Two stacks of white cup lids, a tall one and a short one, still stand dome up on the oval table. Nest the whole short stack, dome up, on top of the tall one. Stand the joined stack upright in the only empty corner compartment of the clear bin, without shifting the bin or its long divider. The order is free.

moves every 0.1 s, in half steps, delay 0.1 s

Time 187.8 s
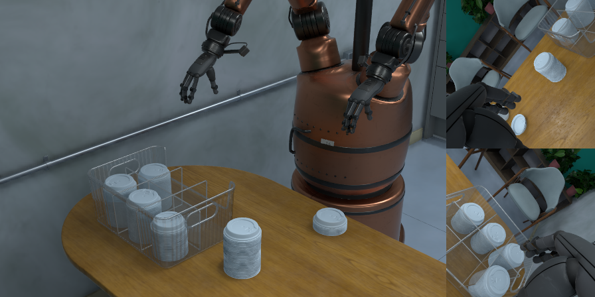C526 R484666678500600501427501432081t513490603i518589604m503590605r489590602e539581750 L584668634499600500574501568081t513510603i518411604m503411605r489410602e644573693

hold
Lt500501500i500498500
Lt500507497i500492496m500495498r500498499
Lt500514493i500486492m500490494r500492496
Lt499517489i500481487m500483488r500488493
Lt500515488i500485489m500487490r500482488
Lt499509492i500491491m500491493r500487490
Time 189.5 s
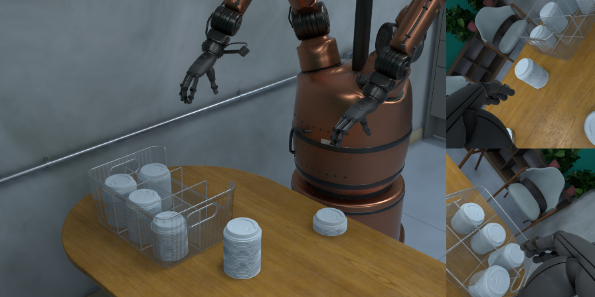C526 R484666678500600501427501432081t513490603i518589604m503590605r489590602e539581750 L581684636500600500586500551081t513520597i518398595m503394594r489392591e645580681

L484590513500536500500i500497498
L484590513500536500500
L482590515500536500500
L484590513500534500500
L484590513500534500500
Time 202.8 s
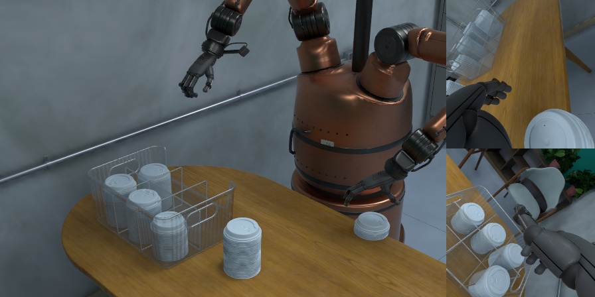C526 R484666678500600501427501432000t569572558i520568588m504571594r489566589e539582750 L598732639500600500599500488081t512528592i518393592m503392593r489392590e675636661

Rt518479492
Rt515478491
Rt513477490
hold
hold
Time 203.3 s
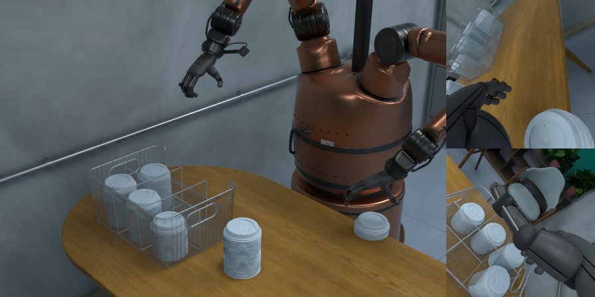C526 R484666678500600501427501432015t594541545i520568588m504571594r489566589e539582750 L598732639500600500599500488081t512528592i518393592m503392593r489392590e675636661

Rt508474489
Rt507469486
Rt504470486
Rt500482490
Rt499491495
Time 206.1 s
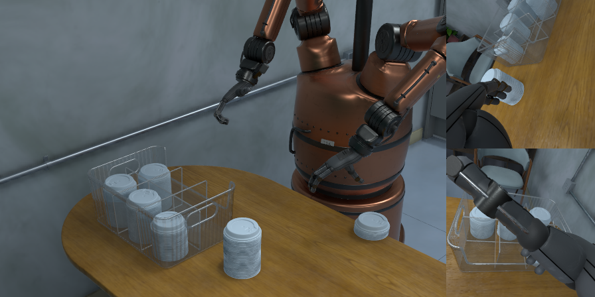C526 R510686673521585453403515484054t603503528i520568588m504571594r489566589e554584739 L569709625500600500598500520081t512528592i518393592m503392593r489392590e646613654

R544532497483526483500 L435476471498482499500
R543530498481528482500 L433480470500482500500
R543530498480528483500 L433488470500480500500
R543532498480528483500 L431492469500480500500
R543530498481528482500 L430496471500482500500
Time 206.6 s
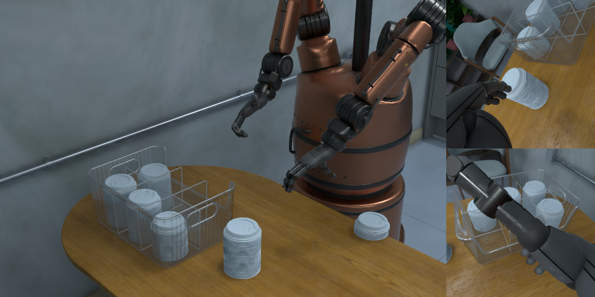C526 R521694672518571432405530506054t603503528i520568588m504571594r489566589e556588734 L551703616500600500592500538081t512528592i518393592m503392593r489392590e625608655

R544530499481528482500 L431502469500482500500
R546530498481526485500 L433506470497482500500
R547530499481526485500 L432508472497480500500
R553532498481528482500 L432508472498482499500
R557534498481528482500 L433508470500482500500
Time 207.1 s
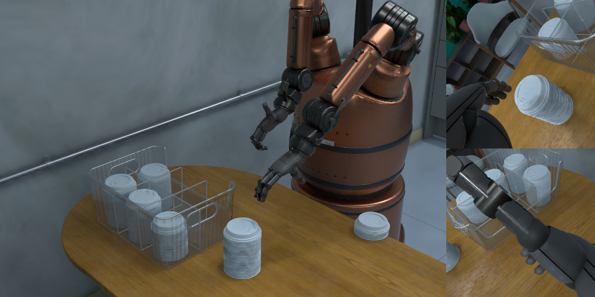C526 R533702671508555417415547523054t603503527i520568588m504571594r489566589e557594728 L532704608500600500584500554081t512528592i518393592m503392593r489392590e604612657

R559536500480526483500 L436510470500482500500
R559534500480526483500 L441512473500484500500
R560534501481528482500 L450518474498488499500
R560534501483528483500 L461522475497494500500
R563532500481528485500 L470524479499498502500
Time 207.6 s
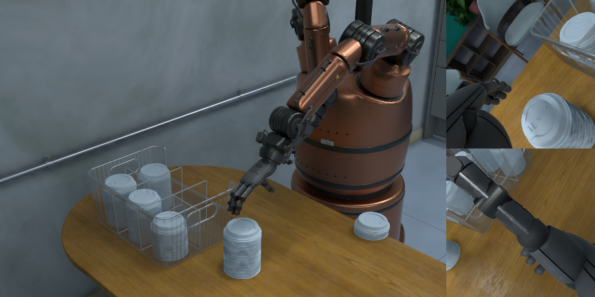C526 R549711670492539408432566533054t603503527i520568588m504571594r489566589e563605720 L515708601501600501575499566081t512528592i518393592m503392593r489392590e587626660

R563532500480528483500 L480524483
R562532502481528482500 L488518486
R562530502481526482500 L493510493
R562530502480526483500
R562530502481528485500 L500500500
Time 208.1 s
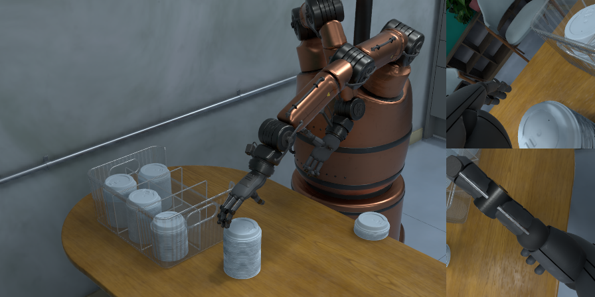C526 R565720671472525407454581535054t603502527i520568588m504571594r489566589e572617714 L509713596500600500575500567081t512528592i518393592m503392593r489392590e582640660

R562532502483528483500e526554487
R556534500481526482500e509560487
R550538498480528483500e512562489
R544542497480528483500
R537546496480526483500
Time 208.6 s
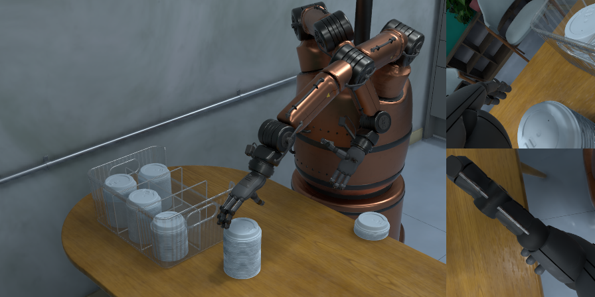C526 R580729671450514414477593529054t603502527i520568588m504571594r489566589e578633711 L509713596500600500575500567081t512528592i518393592m503392593r489392590e582641661

R527554497481526482500
R516560494483526483500
R512558494481526485500
R509550494485522487500
R505536496490514490500
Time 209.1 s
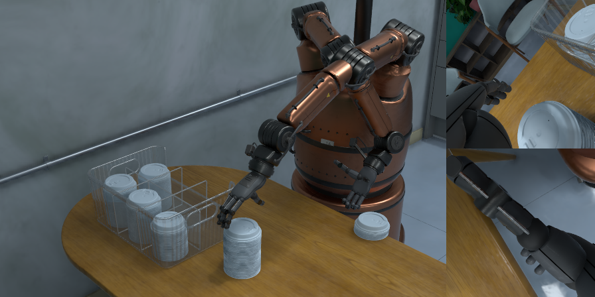C526 R587744670431509428497599514054t603502527i520568588m504571594r489566589e584651711 L509713596500600500575500567081t512528592i518393592m503392593r489392590e582640661

R501516498
R501502498498502499500
hold
R500500500
hold
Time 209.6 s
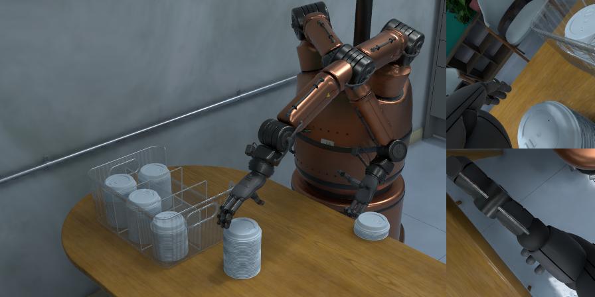C526 R587749669427508433503600509054t603502527i520568588m504571594r489566589e585656712 L509713596500600500575500567081t512528592i518393592m503392593r489392590e582640661

Le505506493
hold
Le511508491
L500500500t500499501r500502501
L503508500t500497502i500501501m500501500
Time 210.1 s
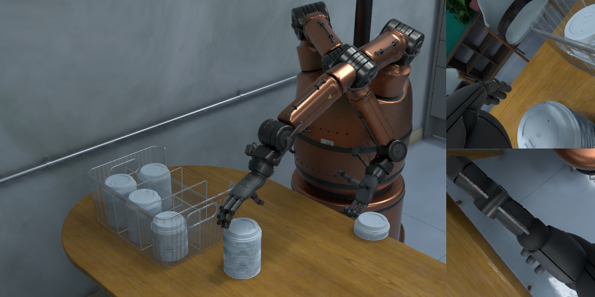C526 R587749669427508432503600510054t603502527i520568588m504571594r489566589e585656712 L509713596500600500575500567081t512528592i518393592m503392593r489392590e584642659

L500518500t500498501i500502501m500502501
L500530500t500498502i500501501m500501501r500500501
L499538502
L499542502t500499501
L499542502t500501499
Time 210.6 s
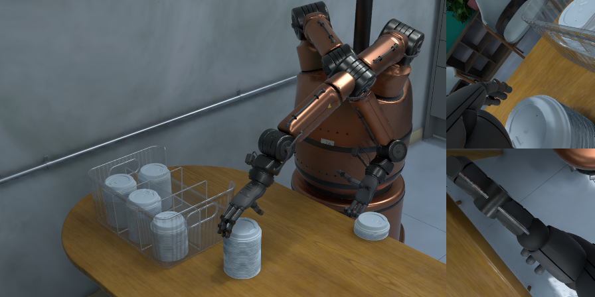C526 R587749669427508432503600510054t603502527i520568588m504571594r489566589e585656712 L509720596500600500575500567081t512526594i518394593m503394594r489393592e583647660

L500534500m500501501
L500522500
L499512502
hold
hold
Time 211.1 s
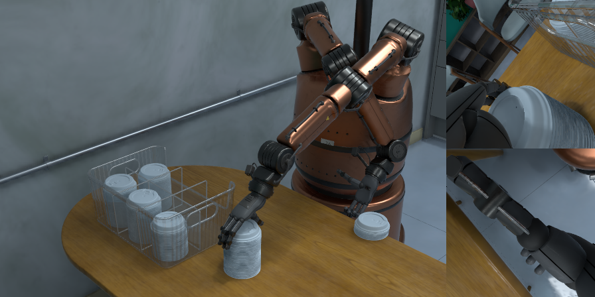C526 R587749669427508432503600510054t603502527i520568588m504571594r489566589e585656712 L509728597500600500575500567081t513527593i518394593m503394595r489393592e581656662

hold
L500498500
Lt500497503i500505504m500505504r500506504
Lt500496503
Li500506504m500505504r500506504
Lt500497502i500506504m500506504r500505503
Li500506503m500506503r500505503
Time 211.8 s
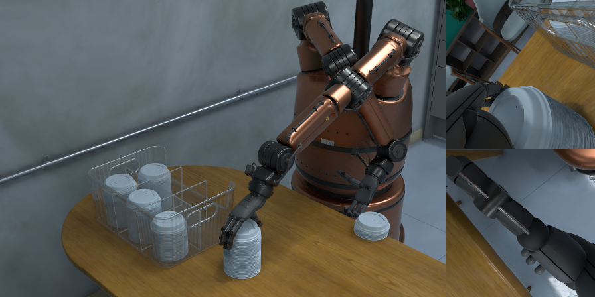C526 R587749669427508432503600510054t603502527i520568588m504571594r489566589e585656712 L509728597500600500575500567081t513523596i518400597m503400599r489400596e581656662

Lt500498501i500505503m500506503r500505503
Lt500497502i500505503m500506503r500504503
Lt500496503i500499500r500504503
Lt500501500i500498499m500505503r500505503
Lt500502498m500505501r500506502
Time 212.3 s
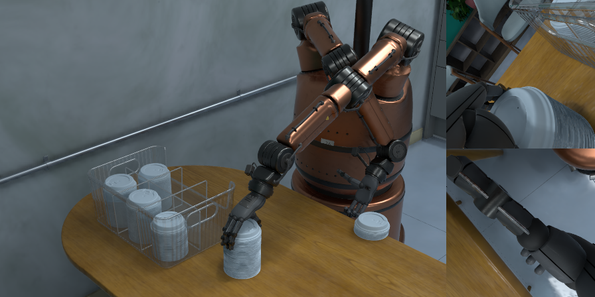C526 R587749669427508432502600510054t603502527i520568588m504571594r489566589e585656712 L509728597500600500575500567081t512520599i518404601m503408604r490406600e581656662

Lt500497500i500506502m500500499
Lt500494502i500505503m500498499
Li500504502
Lt500498501m500500501
Li500504501m500502500r500501500
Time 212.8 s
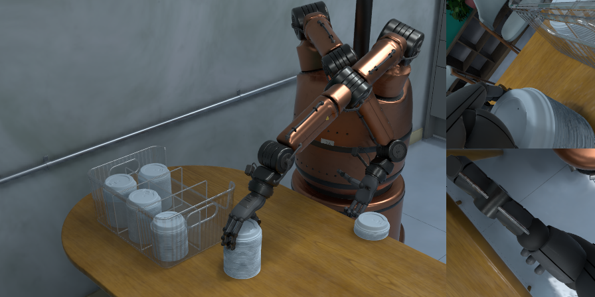C526 R587749669427508432502600510054t603502527i520568588m504571594r489566589e585656712 L509728597500600500575500567081t512516600i518406601m503408604r490412602e581656662

Lt500499501i500504502m500502501r500502500
Lt500498501m500502501
hold
hold
hold
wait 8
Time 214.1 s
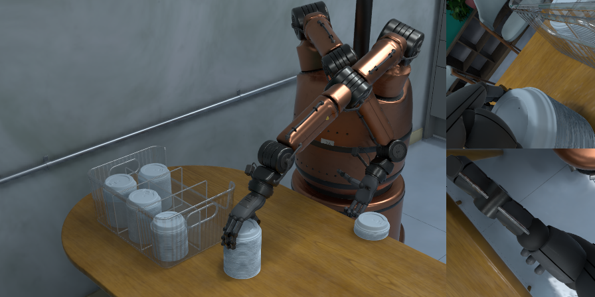C526 R587749669427508432502600510055t603502527i520568588m504571594r489566589e585656712 L509728597500600500575500567081t513515600i518406602m503410605r490413602e581656662

hold
hold
Li499503501
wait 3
Le508506496
hold
hold
L500502500
L500504500
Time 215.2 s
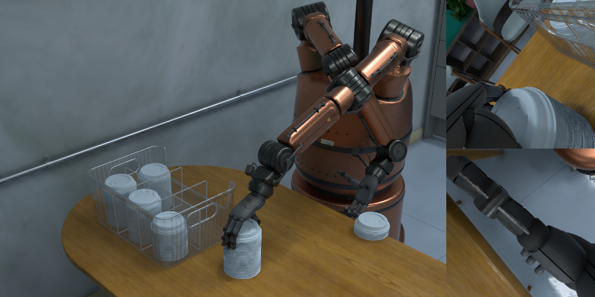C526 R587749669427508432502600510055t603502527i520568588m504571594r489566589e585656711 L509728597500600500575500567081t513515600i517406602m503410605r490413602e582657661

L502504501
L502504504
L504504505
L509502509t499500500i500503501m500502500
L514502512
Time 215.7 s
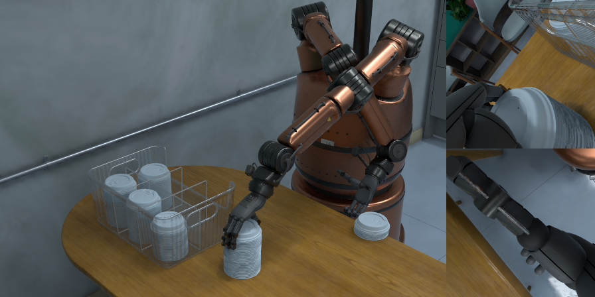C526 R587749669427508432502600510055t603502527i520568588m504571594r489566589e585656712 L509728597500600500575500567081t513515600i517405601m503410605r490413602e583656661

L520502517
L522502520
L524500522
L526500523
L527502524
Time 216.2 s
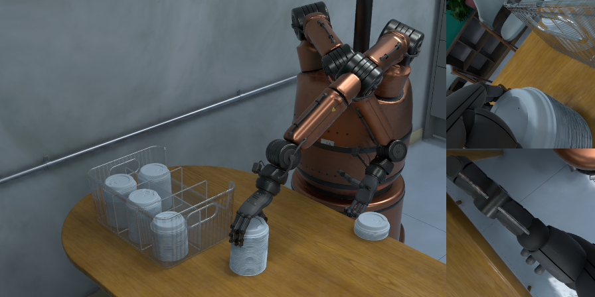C526 R587749669427508432502600510055t603502527i520568588m504571594r489566589e585656712 L514728601500600500575500567081t512516600i517406601m503410605r490413602e588644657

L526502526
L524500524
L524500524
L527502524
L527502524
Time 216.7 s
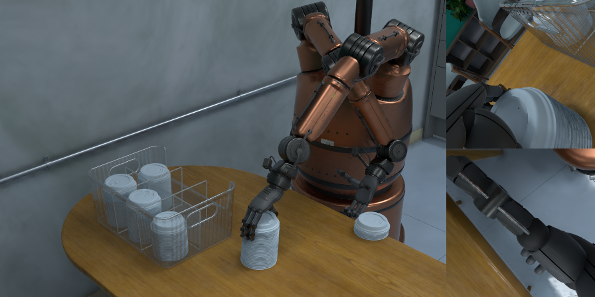C526 R587749669427508432502600510055t603502527i520568588m504571594r489566589e585656712 L521728608499600500575500566081t512516600i517406601m503410605r490413602e587631659

L524502524
L524502524
L524500524
L526500526
L526502526
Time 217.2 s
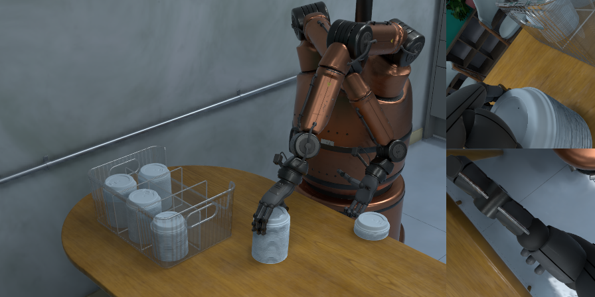C526 R587749669427508432502600510055t603502527i520568588m504571594r489566589e585656712 L529728614499600500575500566081t512516600i517406601m503410605r490413602e580623665

L526502523
L526502523
L524502524
L523502523
L521502522
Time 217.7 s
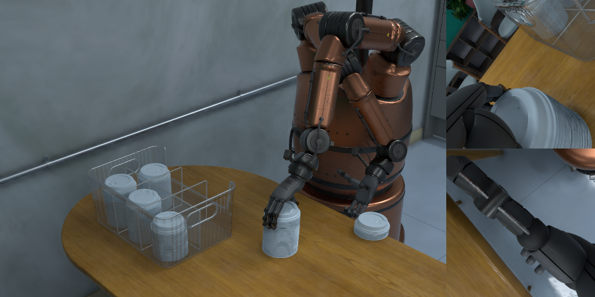C526 R587749669427508432502600510055t603502527i520568588m504571594r489566589e585656712 L536728620499600500575500567081t512516600i517406601m503410605r490413602e576618671

L519502518
L514502515
L510502510
L505502506
hold
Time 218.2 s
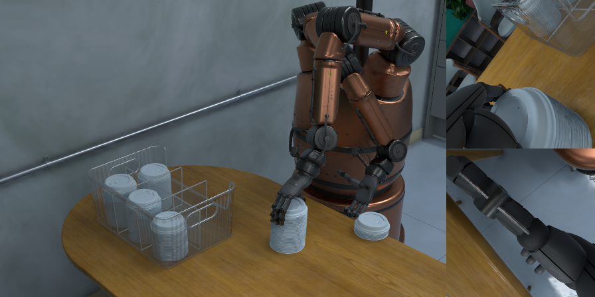C526 R587749669427508432502600510055t603502527i520568588m504571594r489566589e585656712 L541728624500600500575500567081t512516600i517406601m503410605r490413602e575616674

hold
hold
L500502503
L504502505
L508502510
L512502514
